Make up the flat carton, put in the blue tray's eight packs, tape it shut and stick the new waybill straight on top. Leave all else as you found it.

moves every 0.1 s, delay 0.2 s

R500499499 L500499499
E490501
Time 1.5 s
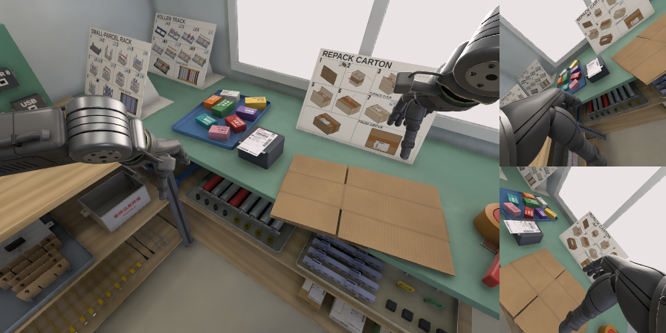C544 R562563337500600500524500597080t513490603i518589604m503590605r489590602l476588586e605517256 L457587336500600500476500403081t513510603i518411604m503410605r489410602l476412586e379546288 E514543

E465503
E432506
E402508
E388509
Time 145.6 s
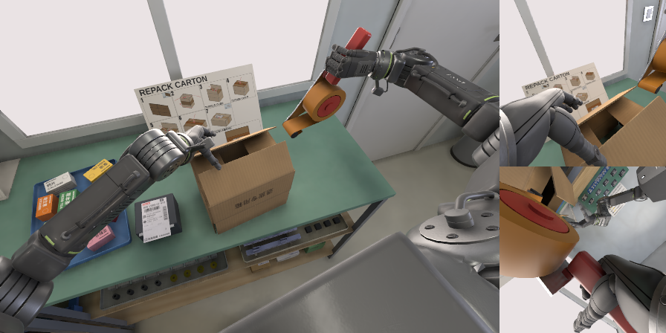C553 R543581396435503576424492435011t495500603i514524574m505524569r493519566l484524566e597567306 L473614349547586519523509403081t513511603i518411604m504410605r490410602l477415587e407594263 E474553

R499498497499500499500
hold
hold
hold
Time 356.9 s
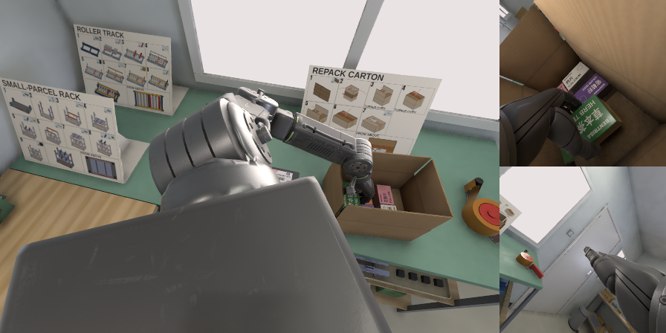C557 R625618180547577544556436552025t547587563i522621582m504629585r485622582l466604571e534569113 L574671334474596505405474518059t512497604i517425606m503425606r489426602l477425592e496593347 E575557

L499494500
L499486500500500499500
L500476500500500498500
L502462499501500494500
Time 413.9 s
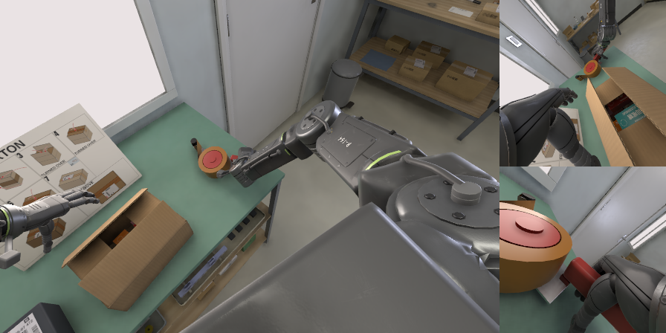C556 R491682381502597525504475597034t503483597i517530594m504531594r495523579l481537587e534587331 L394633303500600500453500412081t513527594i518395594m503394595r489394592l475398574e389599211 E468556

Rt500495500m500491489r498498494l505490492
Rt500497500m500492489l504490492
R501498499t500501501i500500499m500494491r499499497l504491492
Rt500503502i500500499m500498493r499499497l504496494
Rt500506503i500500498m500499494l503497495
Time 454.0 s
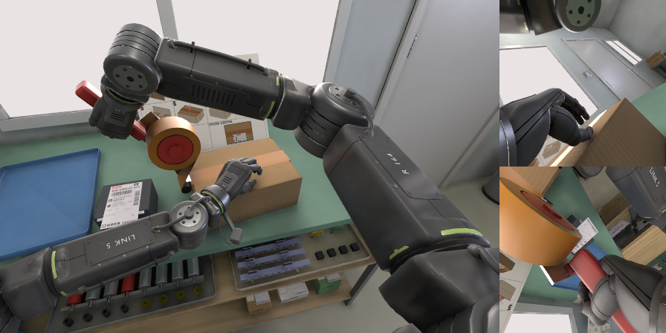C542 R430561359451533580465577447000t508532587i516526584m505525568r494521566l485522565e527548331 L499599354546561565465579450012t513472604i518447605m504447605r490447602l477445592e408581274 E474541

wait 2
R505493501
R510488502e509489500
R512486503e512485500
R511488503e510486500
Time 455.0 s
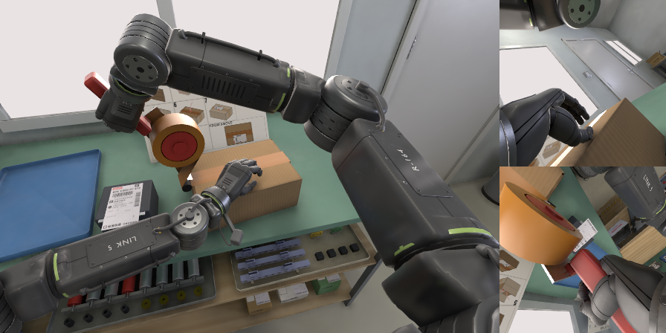C542 R434558360451533580464576446000t508533587i517527585m505525568r494521566l485522565e531545332 L499600354546561565465579450012t513472603i518447605m504447605r490447602l477445592e408582273 E474541

R492517496501499494500
R488517494
R480515491
R474511489 Lt499532500
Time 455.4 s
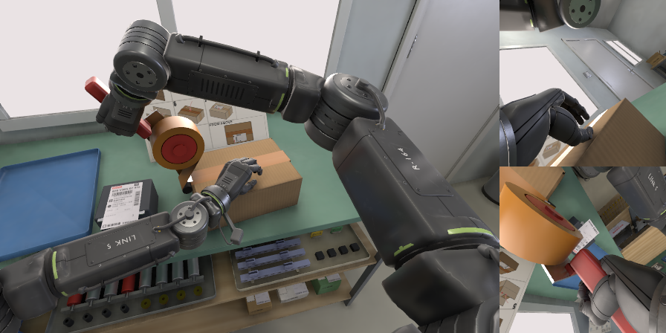C542 R433561360451534580465577446000t508533587i517527585m505525568r494521566l485522565e531545332 L499599354546561565465579450012t513472604i518447605m504447605r490447602l477445592e408581274 E474541

R471504488
R473495489500500499500
R482478492500500502500
R492460495499500504500 Lt499532501
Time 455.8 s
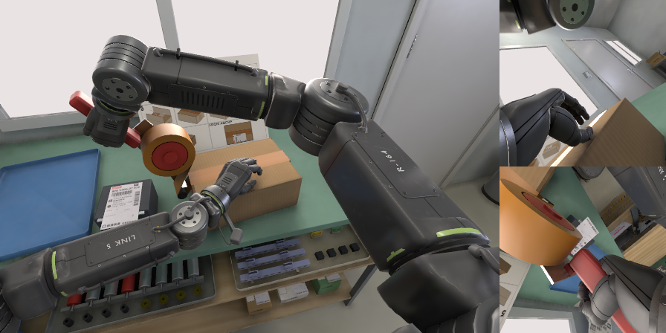C542 R425565357452535580468578446000t508533587i516527584m505525568r494521566l485522565e523546330 L499599354546561565465579450012t513472603i518447605m504447605r490447602l477445592e408581274 E474541

R501447498498500506500
R507441501497500507500
R516440504496500509500
R525442508496500510500e523482502 Lt499531502
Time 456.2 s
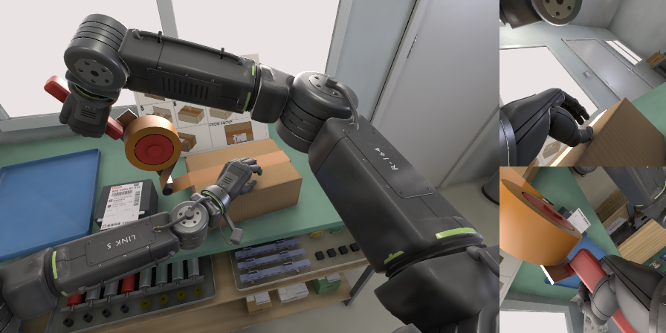C542 R421556356450534580464576446000t508533587i516526584m505525568r494521566l485522565e519542329 L499599354545561565465579450012t513472603i518447605m504447605r490447602l477445592e408581274 E474541

R534444511495500512500
R537447513496500512500
R528462510497500508500
R516478506498500504500
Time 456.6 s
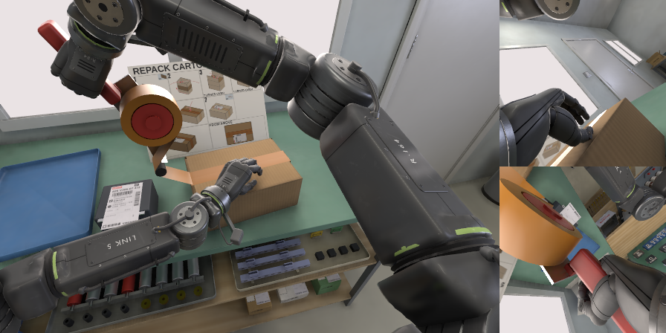C542 R427538358447531579456569443000t508533587i516526584m505525568r494521566l485522565e525536329 L499599354546561565465579450012t513472604i518447605m504447605r490447602l477445592e408581273 E474541

hold
hold
R500499499
Lt499530501
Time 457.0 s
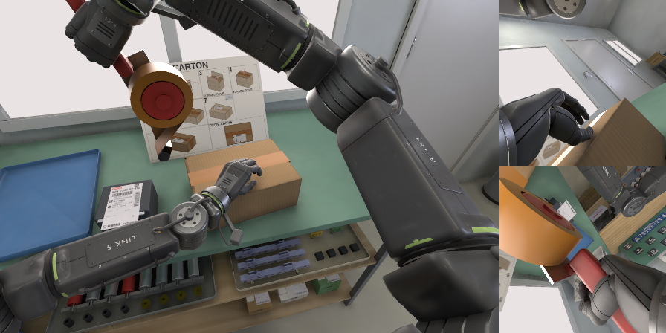C541 R434529361444529578450564441000t508533587i516526584m505525568r494521566l485522565e531535330 L499599354546561565465579450012t513472604i518447605m504447605r490447602l477445592e408581273 E474541

L500503499
L500496499
R501500499 L500487498
R502500499499501500500 L499478496500500501500
R508502498497504501500 L499472489t499523500
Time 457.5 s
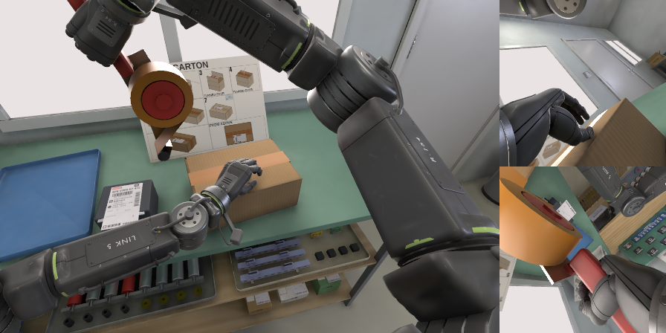C542 R434529361444529578450563441000t508533587i516526584m505525568r494521566l485522565e531535330 L499599354546561565465579450013t513473604i518447605m504447605r490447602l477445592e408581273 E474541

R516506498493508502500 L499469480t499515499e486471501
R528512500487514504500 L497471467t500496500e481473496
R541519501481521507500 L495476454t500480500e476477490
R552525503475527509500 L488483447499498500500t501477500e471484483
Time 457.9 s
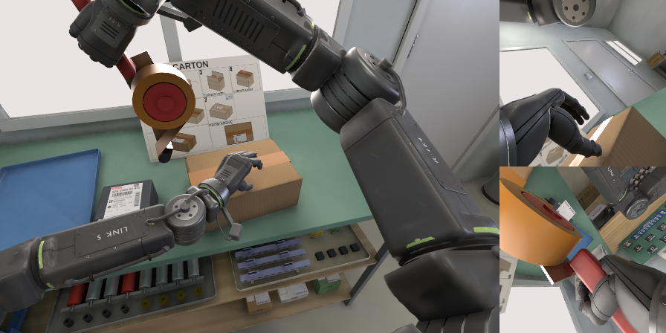C542 R436530360446530579447561441000t508533587i516526584m505525568r494521566l485522565e534536330 L499591351545561565465579450039t512499605i518447605m504447605r490447602l477445592e406574274 E474541

R561529504471532511500 L478488445497495499500t500483499e467488477
R566531505469535512500 L464493451495491500500t500491499e463489471
R569532506467536513500 L450496460493488501500t500496499e461485466
R570533506466537513500 L437500471491486503500e461480461
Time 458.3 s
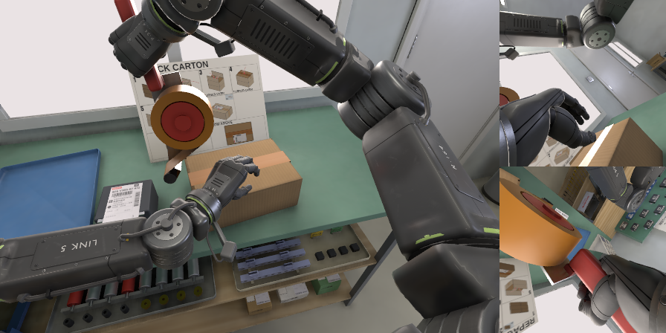C542 R451537362463544582427541445000t508533587i516526584m505525568r494521566l485522565e546541331 L495585337544562565466579448018t513478605i518447605m504447605r490447602l477445592e397568270 E474541

R571534507466537513500 L429502479489484506500e461475457
R572536506466536512500 L422503486489483509500e463468454
R573537505466535511500 L420503489488483512500r499497500l497496501e465464452
R573537506467535511500 L419505489487484513500r499494501e470462450
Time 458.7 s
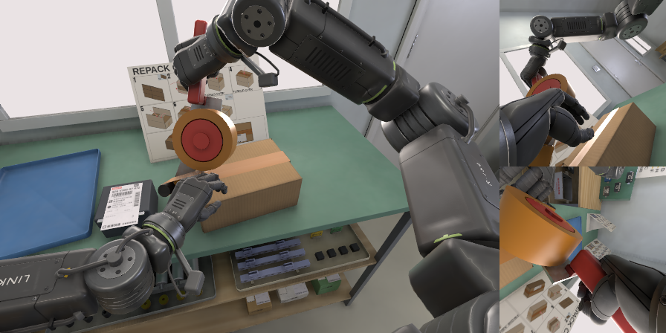C542 R474547364485567573405511470000t508533588i517527585m505525568r494521566l485521564e565548328 L478586326534568565473573438014t513474604i518447605m504447605r490450602l479448591e385563259 E474541

R574534508466535512500i500497498 L419508486487485513500r499498500e474468447
R573534509466535513500 L420510485487486513500l500501500e478471447
R573533509466536513500l502499495 L421511483487487512500
R569531508469534512500i500499499l502499494 L421512481486488509500
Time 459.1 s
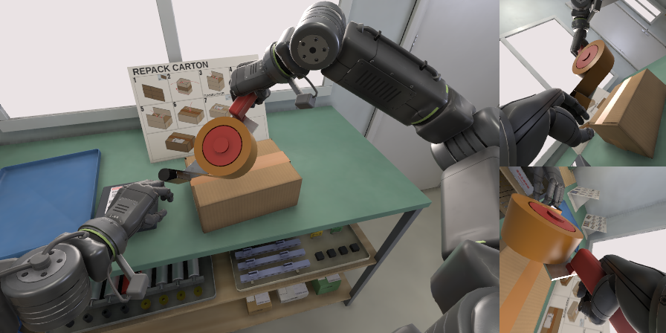C542 R497560366498588548401493509000t508532588i517527585m505524569r494521566l485522564e583553319 L452588323513579560476561425014t513474604i518447605m504448605r489446602l476444592e375553244 E474541

R561527507472530511500 L422512479486489506500
R546520505479522508500l502499493 L421512477487490502500
R527511502487514505500 L422511475487491498500e496494441
L422511472487492494500e499497440
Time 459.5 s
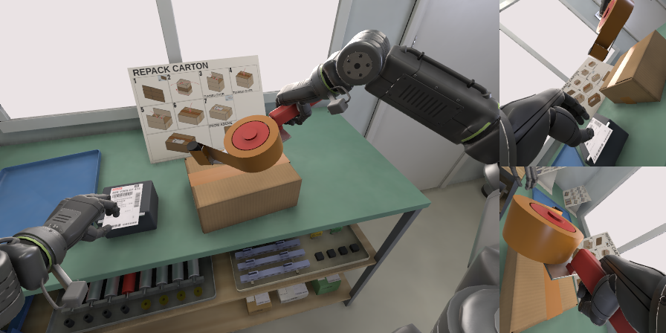C542 R519572368497599516413489548000t508532588i517527585m505524569r494521566l485522564e597555307 L427592318497587549480548414014t513474604i518447605m504448605r489446602l477445592e369548226 E474541

L423511471487493490500e502505444
L436508474489495489500e503511455
L459505483
R500498499499500502500
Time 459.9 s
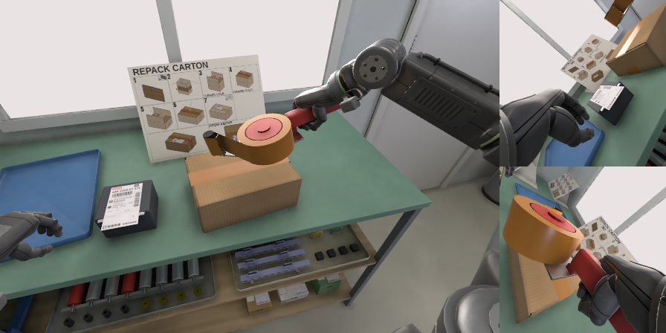C542 R526575368494600506420491559000t508532588i517527585m505524569r494521566l485521564e600554304 L402596310496593535489535407014t513474604i518447605m504448605r489446602l477445592e368547207 E474541

L494500496
hold
R500498499499500502500
hold
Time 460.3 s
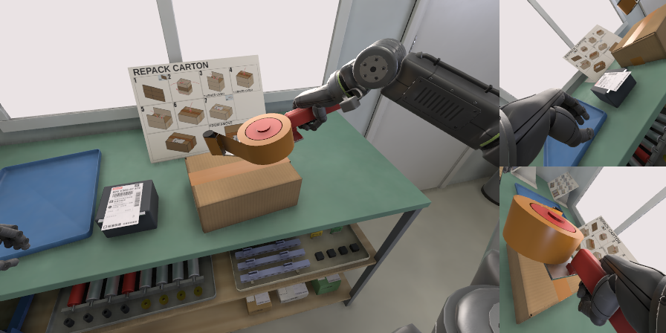C542 R526575368494600506420491559000t508532588i517527585m505524569r494521566l485521564e600554304 L392598306502595530494530405014t513474604i518447605m504448605r489446602l477445592e369549200 E474541

hold
R500498498500500502500
hold
L501500500
hold
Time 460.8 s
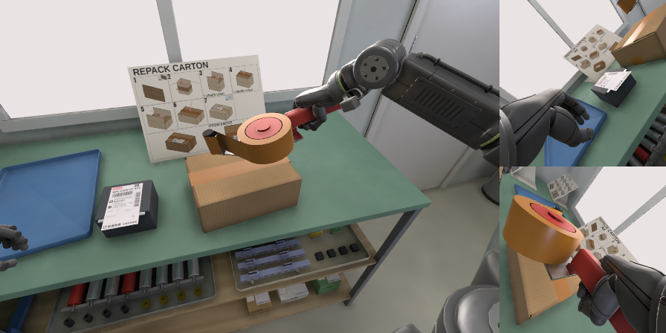C542 R525575368493600506420491559000t508532588i517527585m505524569r494521566l485521564e600554304 L392598306502595530494530405014t513474604i518447605m504448605r489446602l477445592e369549199 E474541

hold
hold
L500500499
hold
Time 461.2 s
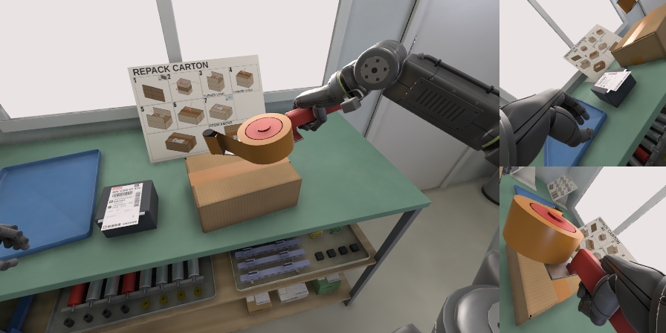C542 R526575368492599506420490559000t508532588i517527585m505524569r494521566l485521564e600554303 L392598306502595530494530405014t513474604i518447605m504448605r489446602l477445592e368549200 E474541

hold
R493486517507493501500 L519495513498499496500t500506500i500494500m500494500r501495500l500495500
R486474536516486502500 L538490527497499493500t500511500i500489500m500488500r501490500l500490500
R480464549523479502500 L555487539496498490500t500516500i500484500m500485500r500484500l499485500
R480462552526474503500 L561486544496498489500t500518500i500482500m500484500r500487501l500485500e503481568
R486460547529470504500e470501527 L562485545497498488500t500519500i500482500m500482500r500482500l500486498
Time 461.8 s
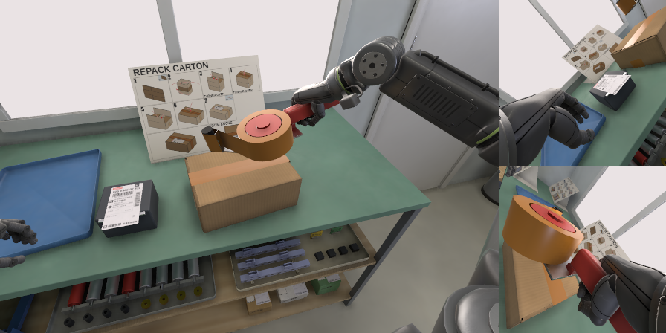C541 R524572373492599512417486554000t508532588i517527585m505524569r494521566l485521564e598555307 L396597309505596528495529404023t512479604i518443605m504442605r490442602l477440592e368548206 E474541

R493460539531468505500e474499522 L563484543497498488500t500519500i500485500m500481500r500481500l501487496
R503463531534468506500 L563484543497498488500t500516499i500487499m500483500r500482499l500489495
R512469524536470506500 L563484543497498488500i500492499l500491496
R522476519539473507500 L563485544497498487500i500494499l499494497
